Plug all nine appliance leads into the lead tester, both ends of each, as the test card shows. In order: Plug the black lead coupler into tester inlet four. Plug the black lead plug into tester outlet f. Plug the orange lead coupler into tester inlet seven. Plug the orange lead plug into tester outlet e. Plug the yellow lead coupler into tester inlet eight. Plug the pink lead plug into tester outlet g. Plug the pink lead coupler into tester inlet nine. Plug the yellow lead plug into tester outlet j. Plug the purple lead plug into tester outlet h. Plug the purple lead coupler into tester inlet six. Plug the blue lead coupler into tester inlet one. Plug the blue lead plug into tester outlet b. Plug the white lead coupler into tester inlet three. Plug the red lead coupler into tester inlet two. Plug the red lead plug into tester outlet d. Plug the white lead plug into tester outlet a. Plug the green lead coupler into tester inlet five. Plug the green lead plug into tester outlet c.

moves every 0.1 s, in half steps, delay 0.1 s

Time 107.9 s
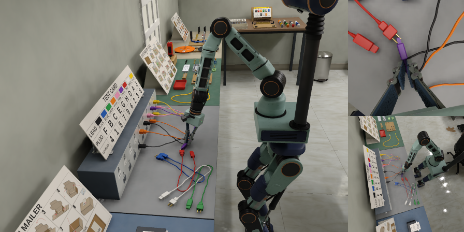C529 R506736604476597500419480555007e551584611

hold
hold
hold
R504496509
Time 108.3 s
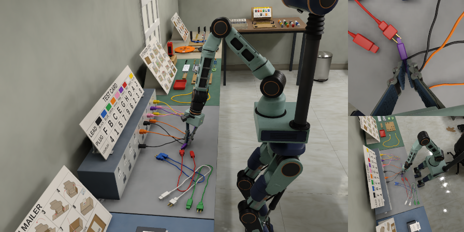C529 R506736604476597500419480555007e551584611

R510494515497500499500
R514502514495500493500
R505498509494500490500e475494407
R499490503492502490500e477498406
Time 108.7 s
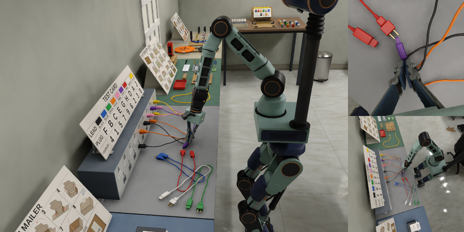C529 R508735607479598497418484555003e551583607

R502492506491504486500
R504498505481504473500
R508500503471504458500
R513502506465504449500
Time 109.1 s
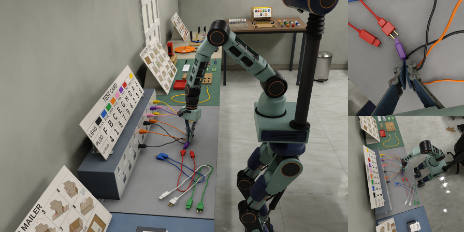C529 R508733607494599485419504558002e544585590

R514504508462504446500
R514506508460506445500
R514506503460506447500e443620563
R513506501461506453500e456624568
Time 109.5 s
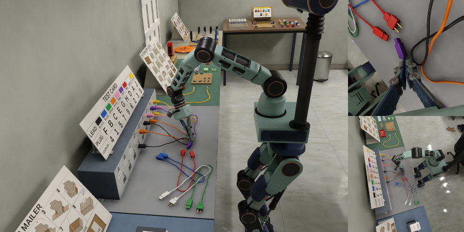C529 R511734609532585459432551553002e530605594

R511508502463506459500e472620571
R509506501471506468500
R506504500479504480500
R503502497490502491500
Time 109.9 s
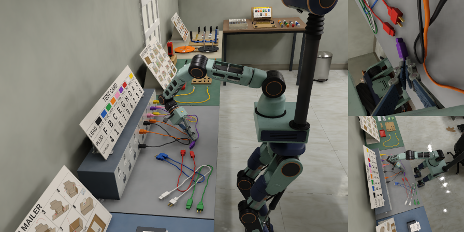C529 R513735609552561440453579540002e524629607

R501502497497502497500
hold
hold
hold
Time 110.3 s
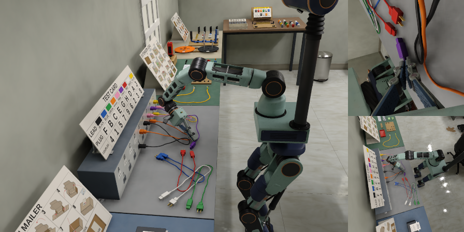C529 R514735609553558438456581538002e523633610

hold
hold
R504500500500500500516
R509496501
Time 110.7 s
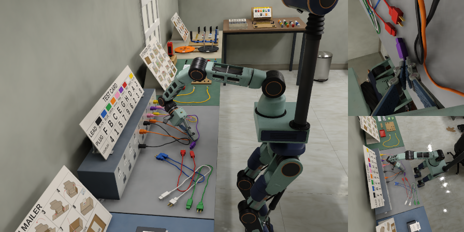C529 R514735609553558438455581538002e523633610

R501490508
R489484515501500502500
R488476518509500512500
R492470512520500524500
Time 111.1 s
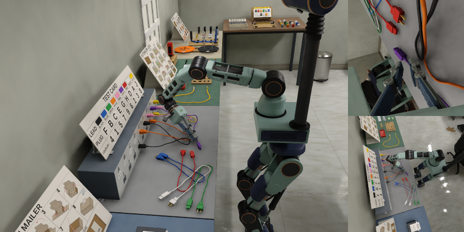C529 R513733611551560438454580539018e524632610

R500468500531500537500
R509472490539500547500e551346414
R516474485546500553500
R520480484547498555500
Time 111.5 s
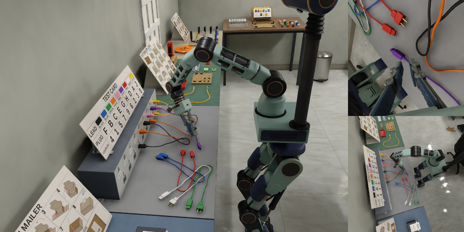C529 R514726611528586457434550556018e531606599

R517502483542486554500
R513520484539478551500
R510516492527484530500
hold
